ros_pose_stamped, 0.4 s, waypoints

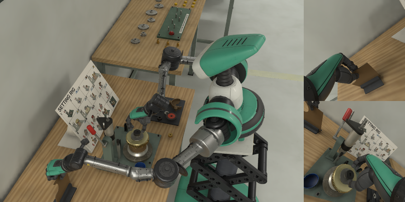R 429 177 180, 0 0 -100, 100 -10 0, 41, tips 15 19 124, 24 75 125, 7 75 125, -10 40 66, -22 39 60. L 674 501 148, 11 0 -99, -99 -1 -11, 1, tips 15 -37 125, 25 -53 126, 6 -53 126, -10 -41 66, -22 -39 60. Base. Camera 88 1183 1321, 19 -71 -67, -96 -27 1
right_pose: {position: {x: 0.4291, y: 0.1772, z: 0.1804}, orientation: {x: -0.741, y: -0.671, z: -0.001, w: 0.002}}
right_gripper: {position: 0.0408}
right_thumb: {thumb_x: 0.0150, thumb_y: 0.0191, thumb_z: 0.1243}
right_index: {index_x: 0.0241, index_y: 0.0748, index_z: 0.1253}
right_middle: {middle_x: 0.0066, middle_y: 0.0748, middle_z: 0.1253}
right_ring: {ring_x: -0.0099, ring_y: 0.0400, ring_z: 0.0661}
right_little: {little_x: -0.0215, little_y: 0.0392, little_z: 0.0596}
left_pose: {position: {x: 0.6738, y: 0.5011, z: 0.1477}, orientation: {x: -0.710, y: 0.703, z: -0.037, w: 0.038}}
left_gripper: {position: 0.0006}
left_thumb: {thumb_x: 0.0146, thumb_y: -0.0372, thumb_z: 0.1254}
left_index: {index_x: 0.0245, index_y: -0.0526, index_z: 0.1264}
left_middle: {middle_x: 0.0065, middle_y: -0.0530, middle_z: 0.1260}
left_ring: {ring_x: -0.0097, ring_y: -0.0405, ring_z: 0.0660}
left_little: {little_x: -0.0215, little_y: -0.0388, little_z: 0.0601}
base: {forward: 0.0000, left: 0.0000, turn_left: 0.000}

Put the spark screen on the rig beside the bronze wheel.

right_gripper: {position: 0.0406}
right_thumb: {thumb_x: 0.0145, thumb_y: 0.0186, thumb_z: 0.1245}
right_index: {index_x: 0.0240, index_y: 0.0756, index_z: 0.1253}
right_middle: {middle_x: 0.0066, middle_y: 0.0754, middle_z: 0.1252}
right_ring: {ring_x: -0.0099, ring_y: 0.0401, ring_z: 0.0659}
right_little: {little_x: -0.0211, little_y: 0.0392, little_z: 0.0593}
left_pose: {position: {x: 0.6740, y: 0.5013, z: 0.1556}, orientation: {x: -0.710, y: 0.703, z: -0.037, w: 0.038}}
left_gripper: {position: 0.0000}
left_thumb: {thumb_x: 0.0172, thumb_y: -0.0590, thumb_z: 0.1161}
left_index: {index_x: 0.0204, index_y: -0.0398, index_z: 0.1212}
left_middle: {middle_x: 0.0055, middle_y: -0.0438, middle_z: 0.1203}
left_ring: {ring_x: -0.0097, ring_y: -0.0405, ring_z: 0.0635}
left_little: {little_x: -0.0205, little_y: -0.0389, little_z: 0.0566}
